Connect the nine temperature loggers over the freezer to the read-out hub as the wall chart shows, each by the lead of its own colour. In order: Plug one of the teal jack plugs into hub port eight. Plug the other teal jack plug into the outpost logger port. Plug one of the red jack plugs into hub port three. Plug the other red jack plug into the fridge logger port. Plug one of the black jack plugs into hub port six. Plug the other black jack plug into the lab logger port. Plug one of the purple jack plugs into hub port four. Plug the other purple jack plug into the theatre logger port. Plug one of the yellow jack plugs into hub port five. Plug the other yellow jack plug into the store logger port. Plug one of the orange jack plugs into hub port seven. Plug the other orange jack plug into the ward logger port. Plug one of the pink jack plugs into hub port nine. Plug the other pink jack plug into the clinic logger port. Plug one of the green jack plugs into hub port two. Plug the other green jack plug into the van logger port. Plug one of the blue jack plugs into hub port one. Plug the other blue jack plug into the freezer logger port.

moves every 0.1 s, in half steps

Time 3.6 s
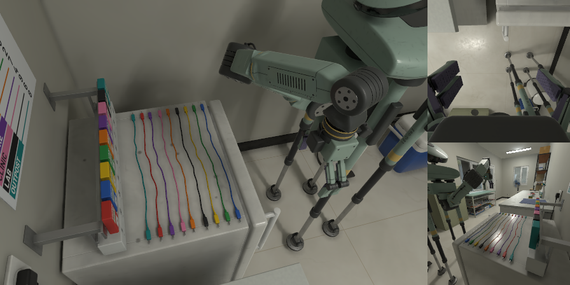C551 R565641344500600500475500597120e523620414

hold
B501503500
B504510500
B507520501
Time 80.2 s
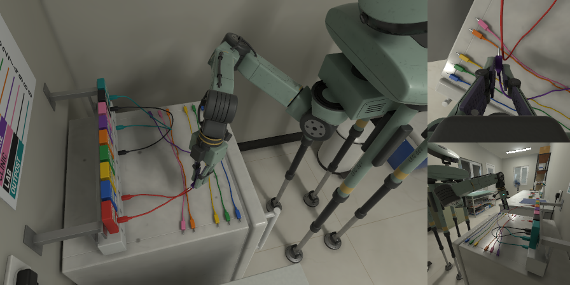C551 R496674361480596482434500575011e524638458

R436436580500566498500e539450521
R415442563500558498500e524454500
R401458539502542500500e502466478
R393480508502524502500
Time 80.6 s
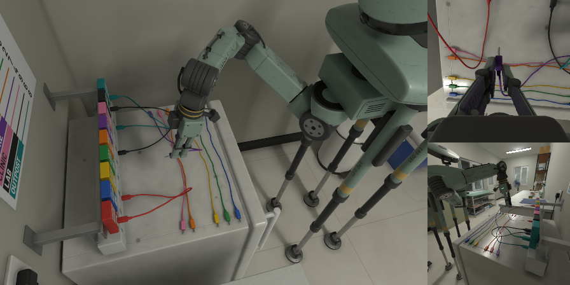C551 R480663374477597492470501595011e528630459

R384500489502512502500
R398534479
R416564480e466530465
R440588485499500504500e476538485
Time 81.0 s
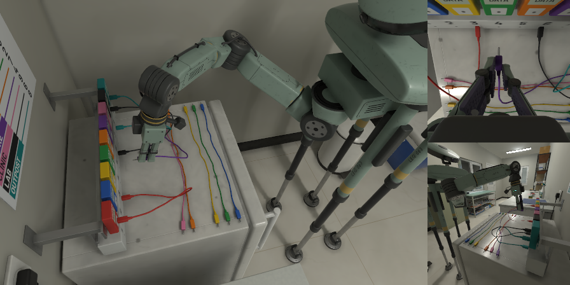C551 R458668371476597494475500597011e520633448

R457602488e478548496
R471596491e482546499
R479578492
R487552495
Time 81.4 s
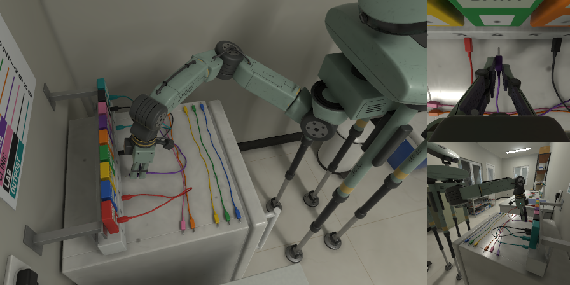C551 R451687370475597494476500597011e516642448

R493530497
R496512497
hold
hold
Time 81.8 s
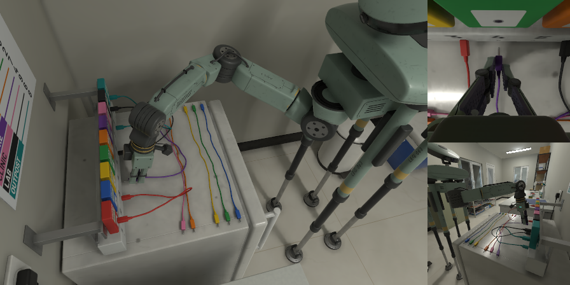C551 R450691369475597494475500597011e515645447

hold
R492500499
R483500495
R479500494
R480500496500500502500
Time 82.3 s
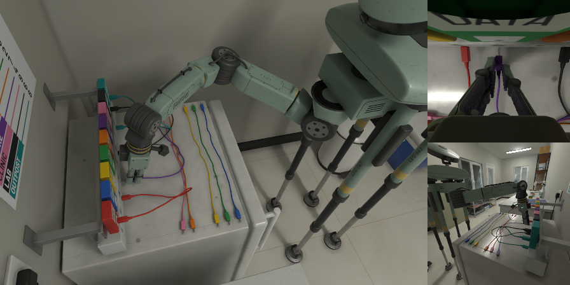C551 R447691368475597494475500597011e514645445

R482500497
R478502496499500504500
R480502496
R480502496
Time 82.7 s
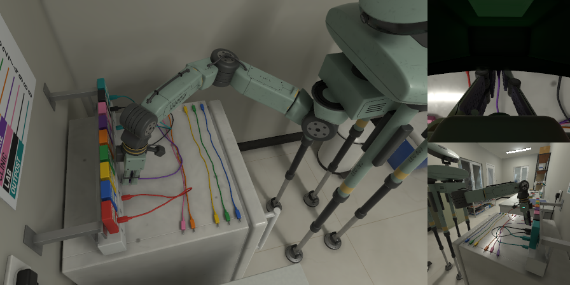C551 R445691368475597493475500597011e513646443

hold
hold
R496502499
R502500502500502502500
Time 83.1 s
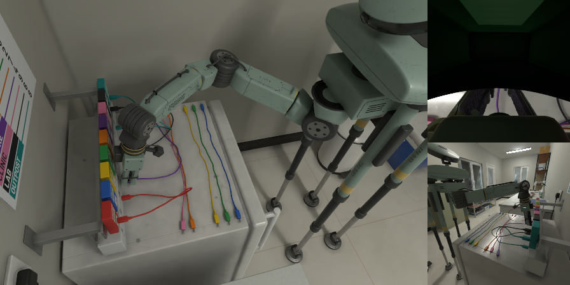C551 R444691368475597494475500597011e513646443

R502500502500502500500e504492503
hold
hold
hold
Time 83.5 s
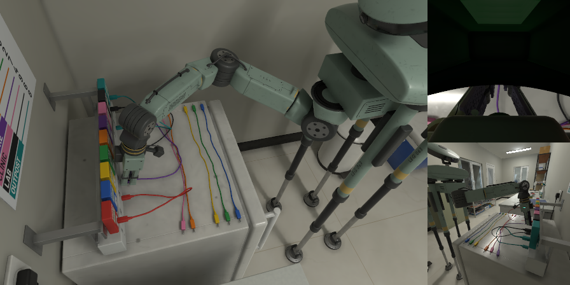C551 R444691368475596493475500597011e514645443

R502500502500500498511
hold
hold
hold
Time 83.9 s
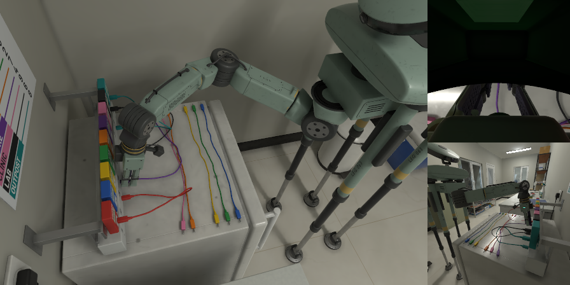C551 R444691368475597493475500597022e514645443

hold
hold
R502494500
R508486501
R518466503
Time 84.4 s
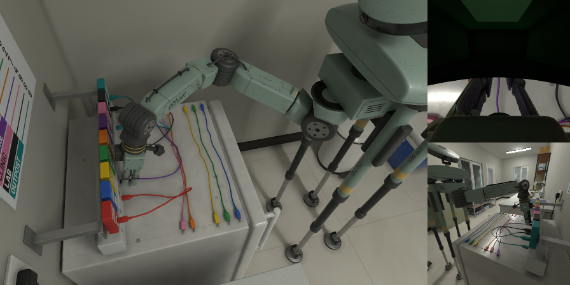C551 R445690368475597494475500597022e514645444

R527444507
R535420511e520456512
R536402513500502500500e523446508
R534398525500506500500e526446511
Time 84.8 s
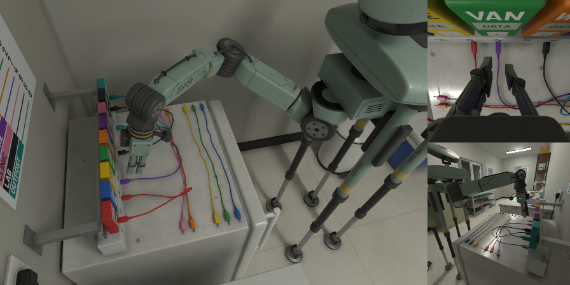C551 R452674370475597493476500597022e518636446

R524412545500512500500
R511436571500522500500
R498464597500532498500
R489486616500538498500e536488549
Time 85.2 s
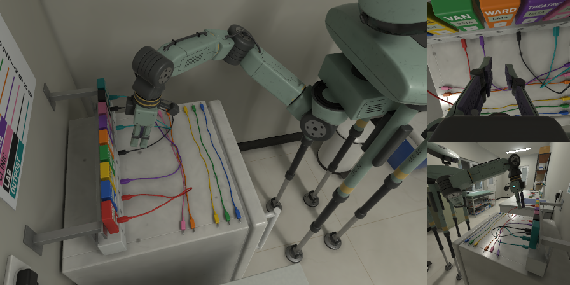C551 R455660385474596497491500600022e524630453

R482496627500542498500e539490552
R481500633500544500500e539494550
R482500631502544500500e537498543
R479500632502546500500e532500536
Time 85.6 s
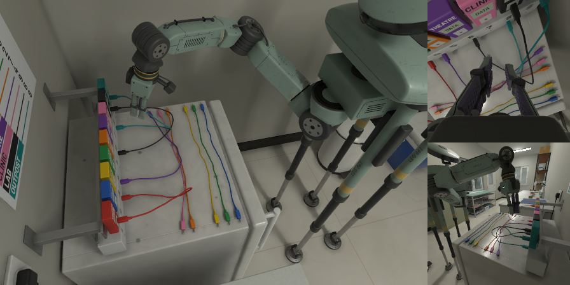C551 R451659412475597505523501597022e533629464

R481500633500546500500e525498529
R483508623500542500500e522502524
R483518615502544500500e515506519
R484542595502544500500e507514518
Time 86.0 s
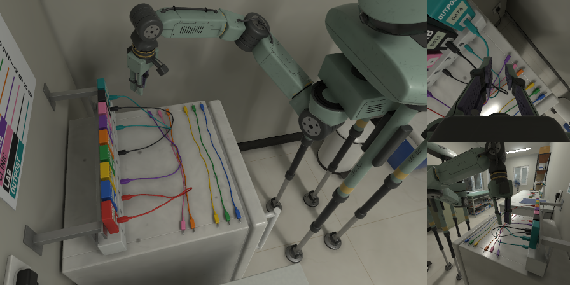C551 R447661439478597513554501584022e538630469

R489568567502544500500e501524516
R492590543500542500500e495532515
R494594519500536500500
R499584508502528500500
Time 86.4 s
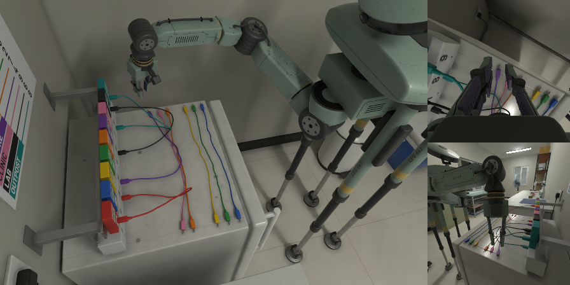C551 R445678450484597519577500564022e537636473

R500558502502518500500
R500530500500510500500
R500512500
hold
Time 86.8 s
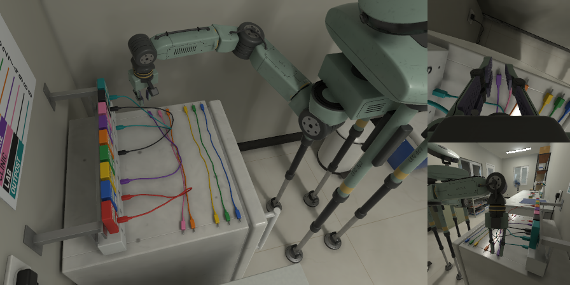C551 R445686450486597521582500557022e536640474

hold
R502510498500502500500
R505524495500504500500
R513538486500506500500e503508507
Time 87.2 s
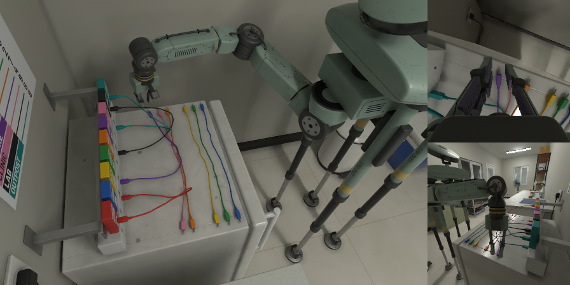C551 R446690449486597522583500555022e536641474

R519542475500508500500e505508507
R523536466e501508504
R523526464500502500500
R519516473
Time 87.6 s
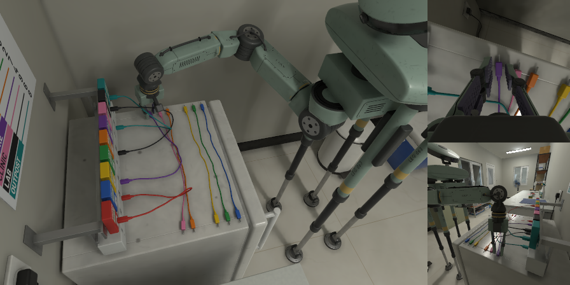C551 R451697442486596522585500552022e537642475

R511508484500500500478
R505504493
hold
R500500500
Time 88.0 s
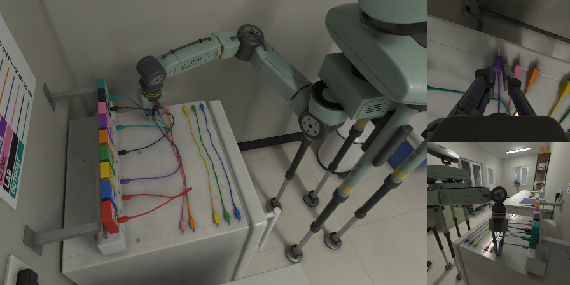C551 R452698441486596522585500552011e537643476

hold
hold
hold
hold
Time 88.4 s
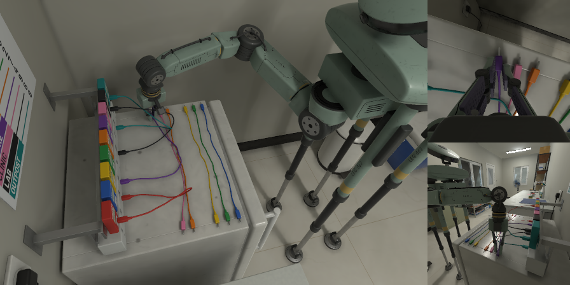C551 R452698441486597522585500552011e537643475

R502490498
R510480500
R529468506500496500500
R550460513498490500500e545478529
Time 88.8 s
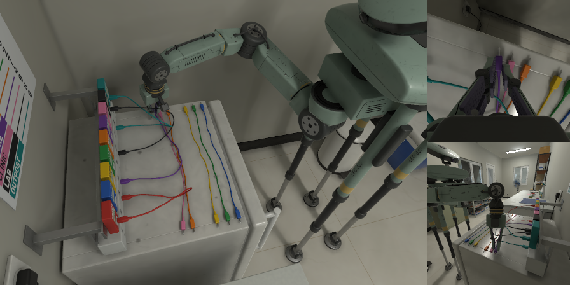C551 R456693442485596522584500554011e539641477

R578452521498480500500e573474544
R598446522500470498500e592472550
R598446510500458498500
R585450489500446498500
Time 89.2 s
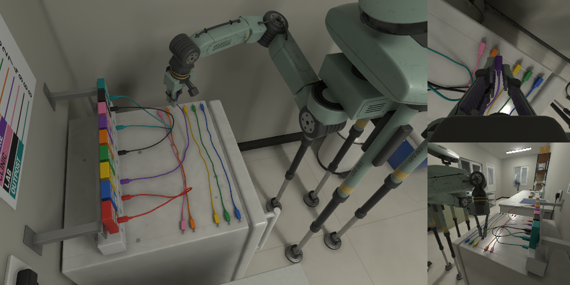C551 R475681444479596517567501574011e557636487

R563456459500438498500
R543460431501432496500e511502506
R531466412501428496500e485500493
R520468402498428498500e470504488
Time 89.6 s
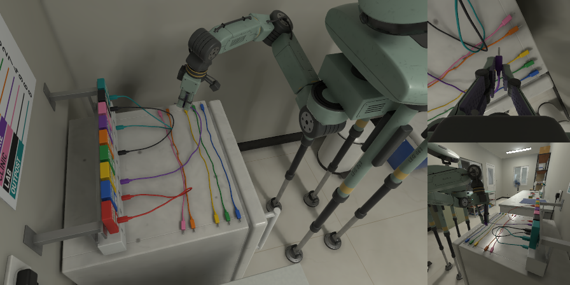C551 R485673429475596507522499597011e562636489

R511470400498430500500e455506481
R497472406498438500500e446504474
R469474417498452500500e434498461
R440476428500466500500e426494450
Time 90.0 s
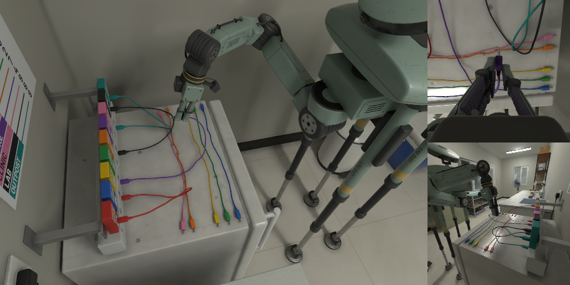C551 R481667410475597495481500598011e550637483

R409486440500480500500e420492438
R387494450e421494430
R381504461e428498430
R386510467e437504433
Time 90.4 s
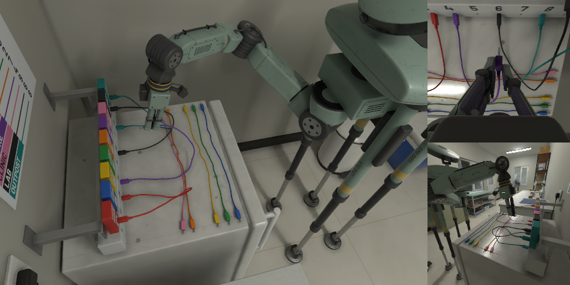C551 R458666400477597494475500597011e533635468

R407512476e451506444
R426512482e464508455
R451508489
R474504497
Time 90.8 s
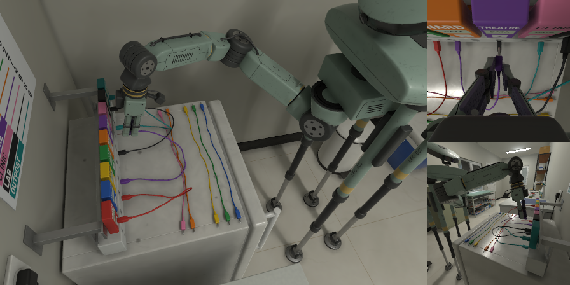C551 R444668396476597494475500597011e524637457

R488502500
hold
hold
hold
R492498499
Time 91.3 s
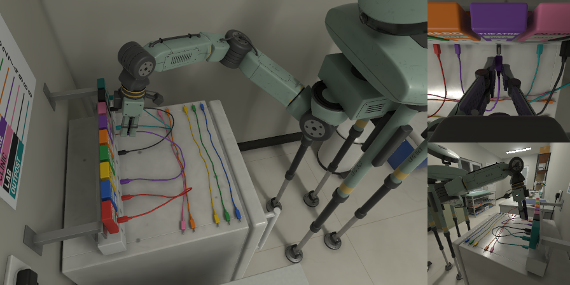C551 R443668396475597494476500597011e523637457

R482500497
R479502494
R481502494500500502500
R481500494499500504500
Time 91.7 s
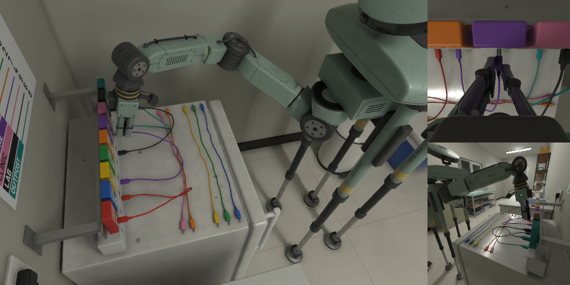C551 R440668395475597494475500597011e521638454

R478502496
R482502497499500504500
R482504497
R484504497
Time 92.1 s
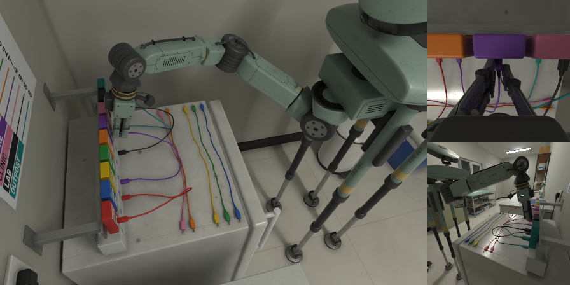C551 R437668395475596493475500597011e520638452

R490502498
R496502499500502502500
R502500502500502500500
hold
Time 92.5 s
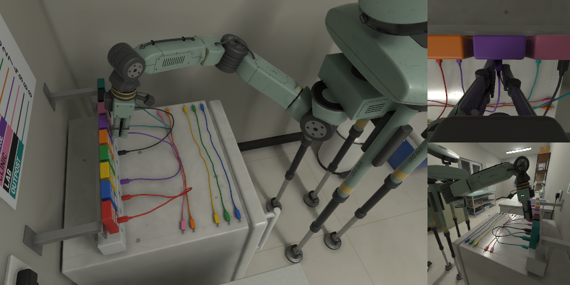C551 R437668395475597494475500597011e520638452

R502500502500500500500
hold
hold
R502500502500502500511
hold
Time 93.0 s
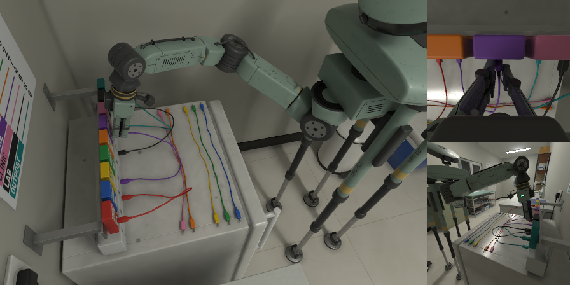C551 R437668395475597493475500597012e520638452

hold
hold
R502494498
R506484501e504486499
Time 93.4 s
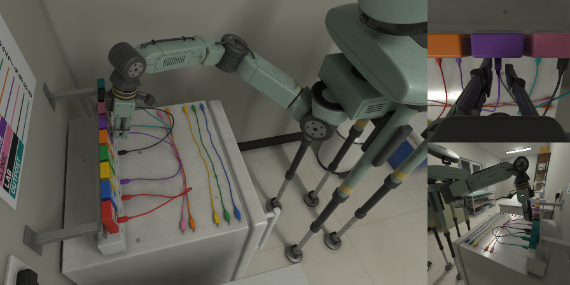C551 R438668395475597494476500597022e520638452

R515474509500504500500e511478506
R527466521500512500500
R539466540500524500500
R552472561500538498500
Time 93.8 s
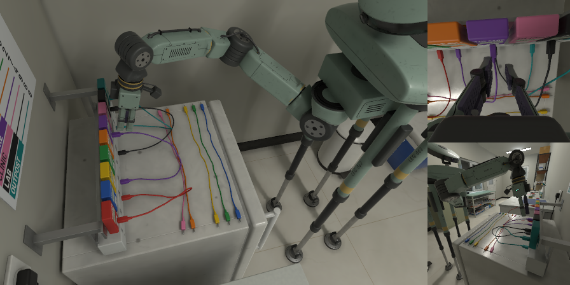C551 R443662400474596496485500599022e525633456

R563480579500552498500e556472557
R572490595500564500500e569472566
R571504597500570500500e572480562
R568518594498570498500e567488555
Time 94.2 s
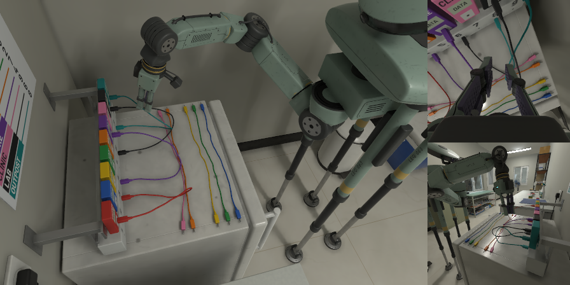C551 R457659418474596507528500596022e538628470

R566534594500570498500e566492551
R564550591500572498500e562500548
R560566584500572498500e555508543
R555576577498568498500e548512537
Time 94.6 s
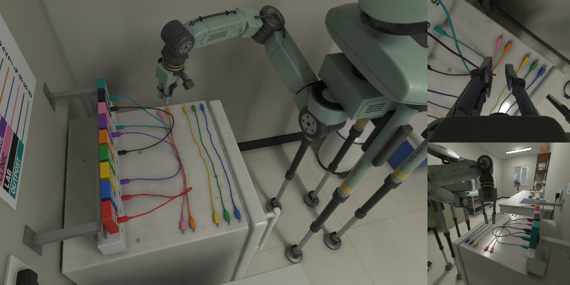C551 R471669437481596519573501568022e552628480

R552576573500564498500e545514533
R543566563500556498500e536512525
R534552547500544498500
R522534533500530498500
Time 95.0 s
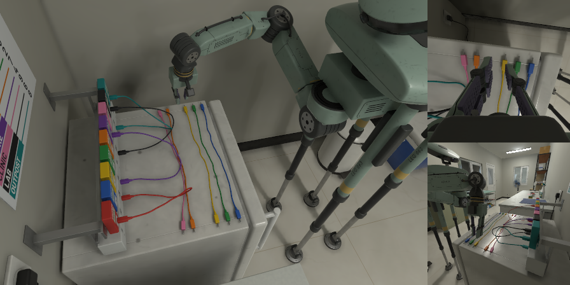C551 R480684451491597525594500533022e560631486

R513518519500516500500
R505506507500506500500
hold
hold
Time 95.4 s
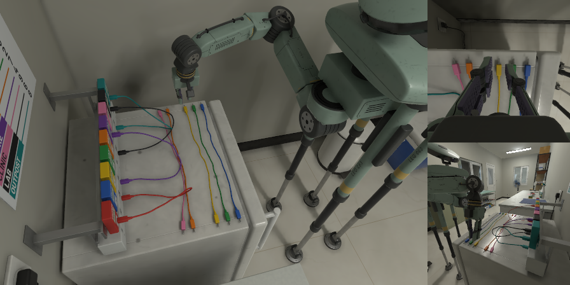C551 R482686453493597525597500526022e562632487

R501508496
R501518492
R505530487
R505538483
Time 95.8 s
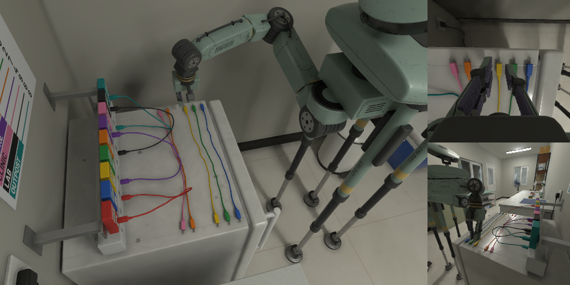C551 R483690452493597525597500526022e561633488

R505538483e494510501
R505532485e494506499
R504522489
R501512494500500500478
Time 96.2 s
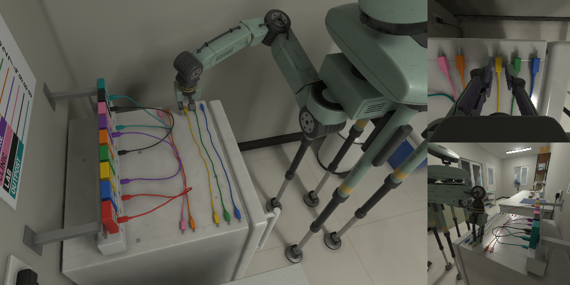C551 R484697448493596525597500526022e559635488

R500506498
hold
hold
hold
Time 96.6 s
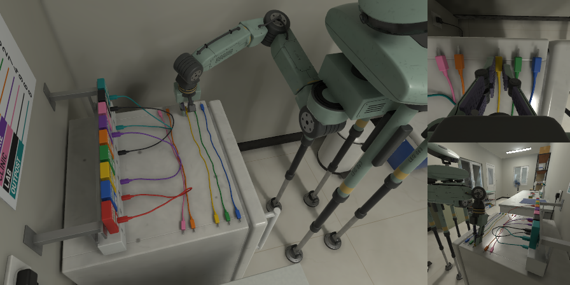C551 R484698448493596525597500526011e559636488

hold
hold
hold
R500492500
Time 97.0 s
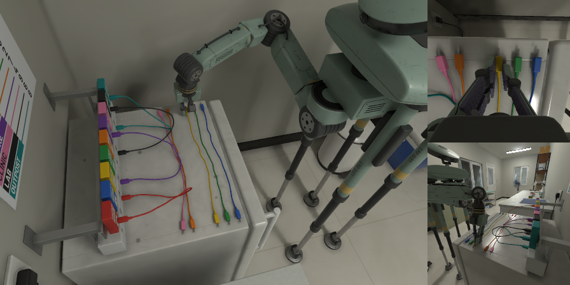C551 R484697448493597525597500526011e559636488

R500482500500496500500
R500470500500484500500
R500464500500470500500
R500460498500454500500e525496509
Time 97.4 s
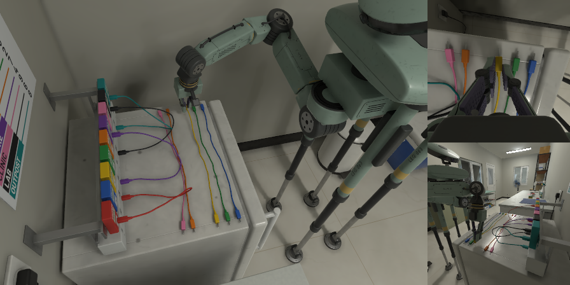C551 R484691448489597524591500541011e561635488

R500462498500442500500e530502514
R500464500500434500500e530510516
R498466498500430500500e525518517
R496466489500430500500e518518514
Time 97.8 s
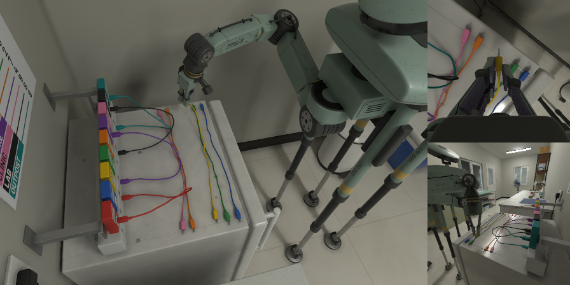C551 R483683447479597516560500580011e567637491

R494462479500430500500e507514507
R490456457500432498500e484508497
R482450436500434500500e462502487
R476444410500438500500e442490473
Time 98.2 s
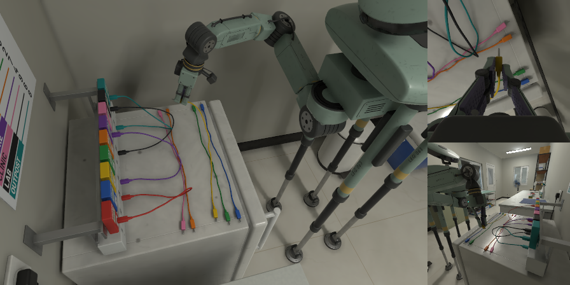C551 R481673436474597504514500599011e565638491

R471440395500440500500e428482460
R464448389500450500500e420478448
R454456386500458500500e414478439
R446472388500474500500e416478429
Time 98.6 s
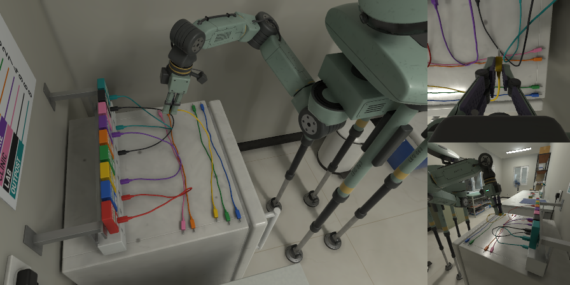C551 R472662412476597495479500598011e547634480

R438484387500486502500e417480419
R433500392500494502500e422488416
R431514400e430496420
R437542421e443512436
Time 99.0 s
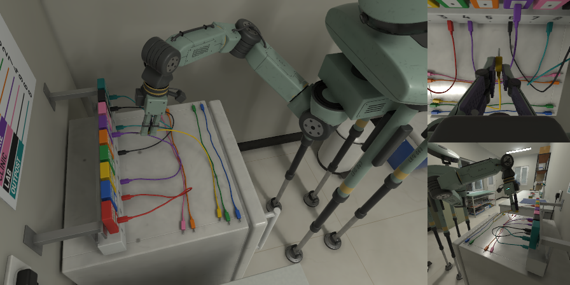C551 R458663390476597494475500597011e530631462

R446568443e455528457
R455590467e469544482
R464600485e478550498
R473592493e485546503
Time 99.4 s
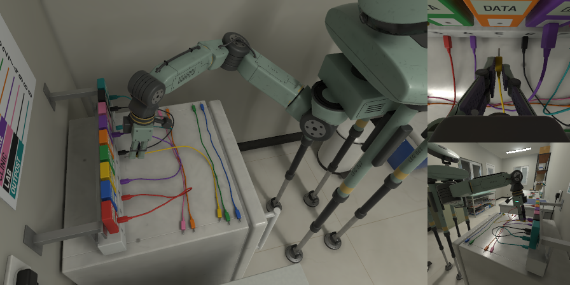C551 R449682383476597494475500597011e522638455

R478576496e489538504
R486550499e493524503
R492528500
R496512501
